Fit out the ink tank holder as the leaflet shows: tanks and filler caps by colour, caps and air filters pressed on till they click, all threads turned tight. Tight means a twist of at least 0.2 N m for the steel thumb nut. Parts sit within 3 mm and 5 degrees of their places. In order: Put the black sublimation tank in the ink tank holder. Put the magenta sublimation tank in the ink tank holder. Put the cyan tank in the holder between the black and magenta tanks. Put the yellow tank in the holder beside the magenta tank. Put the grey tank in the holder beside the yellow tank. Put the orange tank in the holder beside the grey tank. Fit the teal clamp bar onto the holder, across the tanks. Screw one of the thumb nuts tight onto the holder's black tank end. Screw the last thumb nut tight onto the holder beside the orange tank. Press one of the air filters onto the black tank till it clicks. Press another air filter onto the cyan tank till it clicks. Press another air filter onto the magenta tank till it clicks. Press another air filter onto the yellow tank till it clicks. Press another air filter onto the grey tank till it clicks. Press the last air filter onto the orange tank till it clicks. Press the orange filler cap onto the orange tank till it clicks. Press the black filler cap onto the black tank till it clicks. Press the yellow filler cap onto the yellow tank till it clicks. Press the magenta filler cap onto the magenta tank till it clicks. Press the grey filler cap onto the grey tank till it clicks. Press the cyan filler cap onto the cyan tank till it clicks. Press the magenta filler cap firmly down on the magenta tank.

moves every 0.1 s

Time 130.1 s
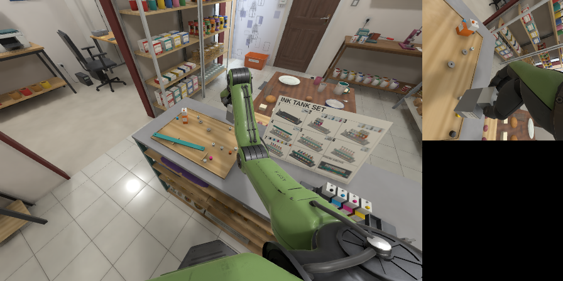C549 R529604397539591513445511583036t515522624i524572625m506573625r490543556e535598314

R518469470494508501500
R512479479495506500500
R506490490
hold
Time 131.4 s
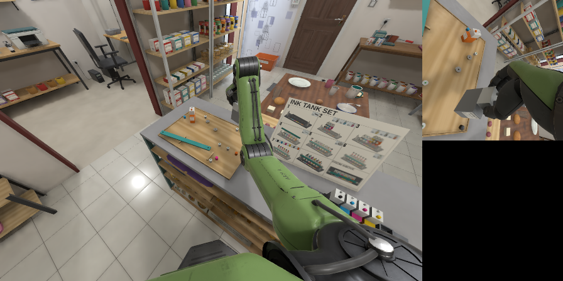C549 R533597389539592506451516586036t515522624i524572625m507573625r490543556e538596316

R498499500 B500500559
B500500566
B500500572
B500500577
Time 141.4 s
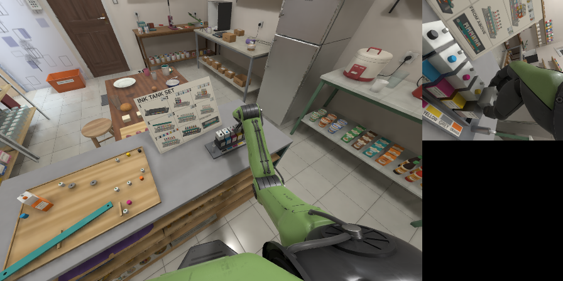C549 R545628393545585527453498588035t515522624i524572625m506573625r490543556e550618297

R499504500
R499503500
hold
hold
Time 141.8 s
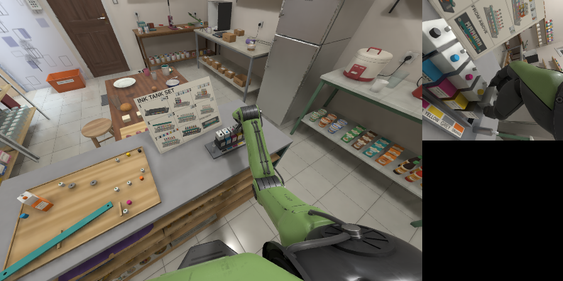C549 R544629393545586527452498588035t515522624i524572625m506573625r490543556e550618296

hold
R499506499499499499500
R499513499t500517496i499491498m500493498
R499511499499499499500t500506499i500497499m500498499
Rt500499500i500501500m500501500
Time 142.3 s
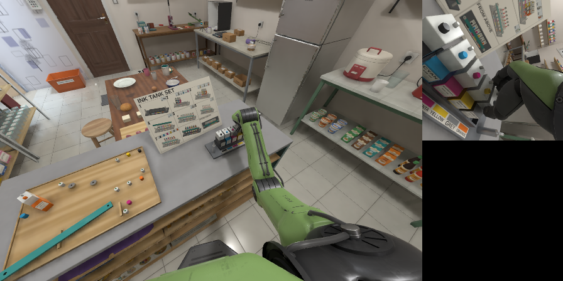C549 R544633393545585526451499587036t515522624i524573625m506573625r490543556e549619295

Rt500498500i500502500m500502500
R500500500t500497500i500503500m500503500
Rt500496500i500504500m500504500
Rt500495500i500504500m500504500r500498504
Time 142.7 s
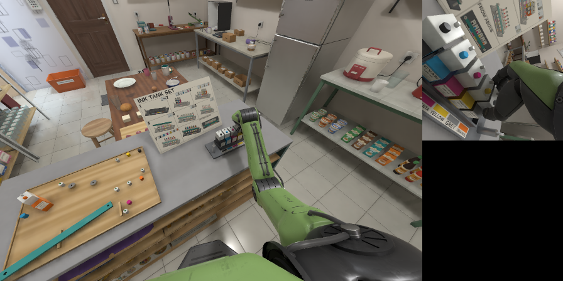C549 R544633393545585526451499587045t515518624i524577625m506578625r490543556e549619295

Rm500502500r500499505
Rr500499505
Rr500499506
R499498500r500499505
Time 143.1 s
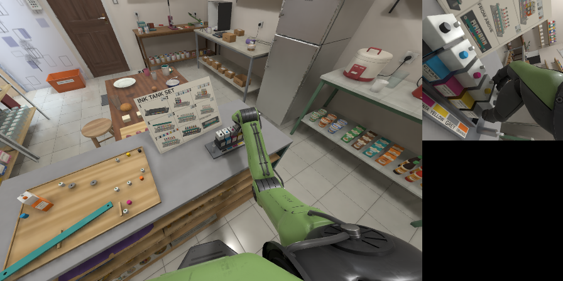C549 R544633393545585526451499587049t514515624i524579625m506579625r490540563e549619295

R499490500
R500481500r500500502
R500477500
R501476498500501500500t500496500i499504500m500504500
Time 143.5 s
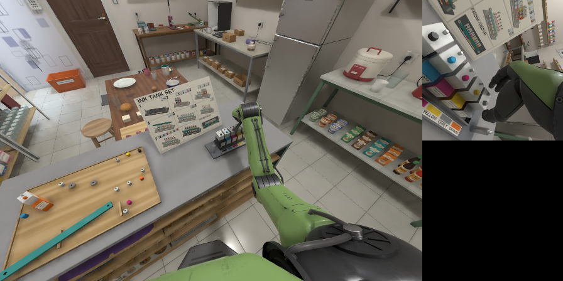C549 R544626393545585526451499587049t515515624i524579625m506579625r490540566e549618298

R506469488499506503500m500505500
R512465478497512506500
R514465473497514507500
R513471474497512505500
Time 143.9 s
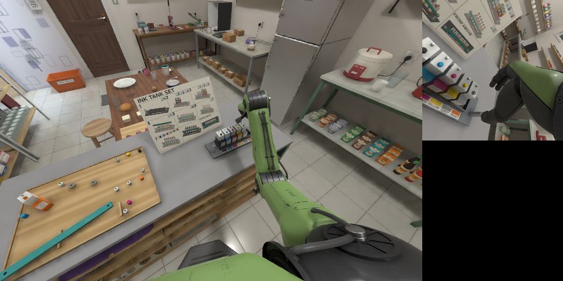C549 R548613385543589518464499593057t514511624i523583625m506584625r490540566e552615300

R508483484498508503500
hold
R501500499
hold
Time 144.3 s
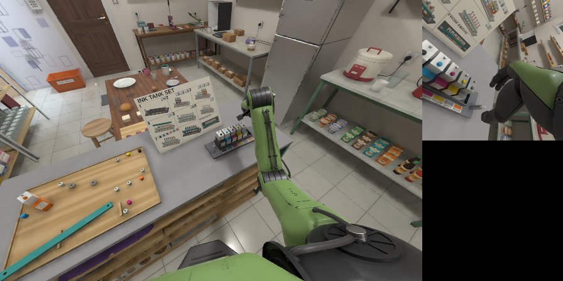C549 R550609381541590514470499595057t514511624i523583625m506584625r490540566e554614301

R500500500
B500500503
B500500509
B500500517
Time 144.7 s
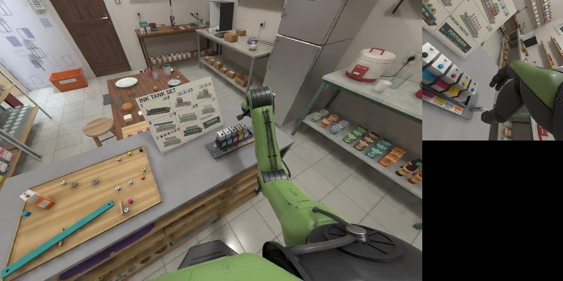C549 R550609381541590514470499595057t514511624i523583625m506584625r490540566e554614301

B500500524
R499500500 B500500532
B500500538
R499500500 B500500544
